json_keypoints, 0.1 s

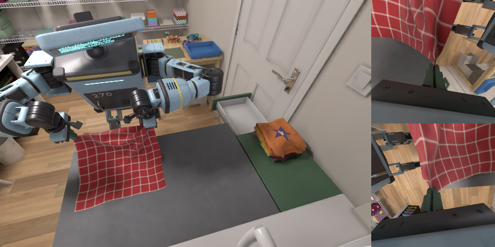R 340 -162 961, -33 1 -94, 94 0 -33, 2. L 340 195 961, -34 15 -93, -94 1 35, 3. Base. Camera 917 217 1553, -67 15 -73, 22 98 0
{"right": {"points": [380.3, -163.1, 1073.7, 329.7, -162.5, 964.4, 350.8, -162.5, 956.9]}, "left": {"points": [381.4, 176.8, 1072.7, 329.6, 194.9, 965.4, 351.0, 194.8, 957.5]}, "base": [0.0, 0.0, 0.000]}

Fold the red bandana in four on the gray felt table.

{"right": {"points": [393.0, -164.2, 1060.7, 343.6, -163.9, 951.0, 362.4, -163.8, 944.3]}, "left": {"points": [392.9, 176.7, 1068.1, 340.6, 194.6, 960.8, 364.2, 194.2, 952.2]}, "base": [0.1, -0.1, 0.000]}
